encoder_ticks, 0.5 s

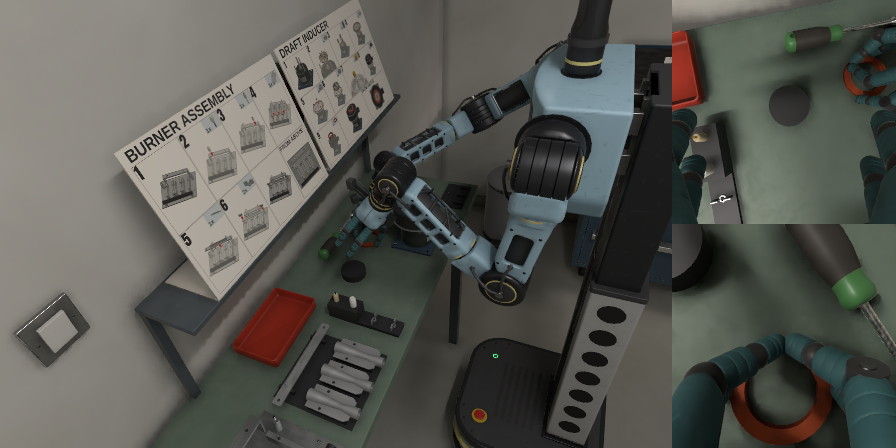R joints 50 17 -74 73 56 -51 83, 533 31 23, 26 42 -87, 86 -51 1, 0, tips 19 -5 131, 19 7 131, -19 42 131, -19 -47 131. L joints 2 -2 -3 134 4 -106 81, 448 190 185, 49 -13 -86, -24 -97 1, 112, tips 19 66 131, 19 -66 131, -19 -66 131, -19 65 131. Torso joints 781. Base. Camera 44 921 876, 43 -66 -62, -88 -45 -13
2615,2237,1201,2874,2686,1466,2988,0,19,-5,131,19,7,131,-19,42,131,-19,-47,131,2068,2020,2013,3574,2090,838,2970,112,19,66,131,19,-66,131,-19,-66,131,-19,65,131,781,0,0,2048

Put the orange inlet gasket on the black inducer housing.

2628,2257,1211,2927,2685,1433,3018,1,19,-2,129,19,2,129,-19,35,131,-19,-39,131,2068,2020,2013,3575,2090,837,2970,112,19,66,131,19,-66,131,-19,-66,131,-19,66,131,781,0,0,2048
